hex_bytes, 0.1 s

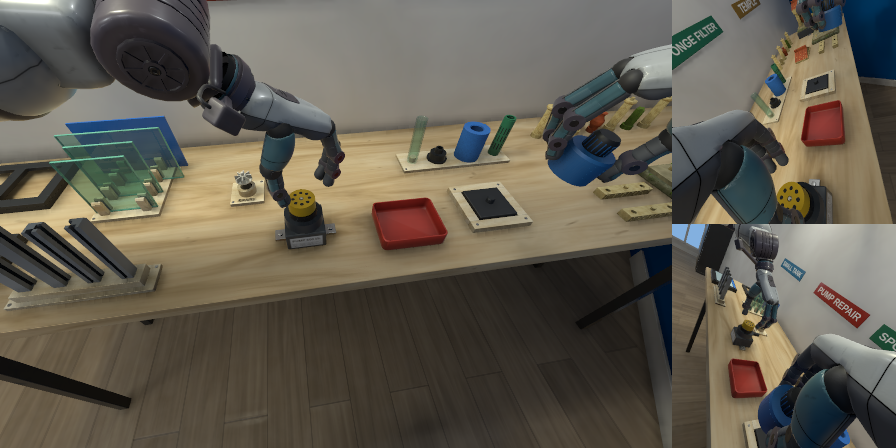R 334 220 311, -19 98 10, -86 -21 46, 49, tips 22 22 153, 29 93 155, 5 90 155. L -49 291 336, 0 100 0, -76 0 -65, 61, tips 21 -17 153, 30 -99 155, 6 -99 154. Camera 1266, 0 75 66, 100 0 0

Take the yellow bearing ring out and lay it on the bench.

800800800800800800B688008008008008008008008008007EB81082E80080080084C7FF7DF8008008288008008287FF
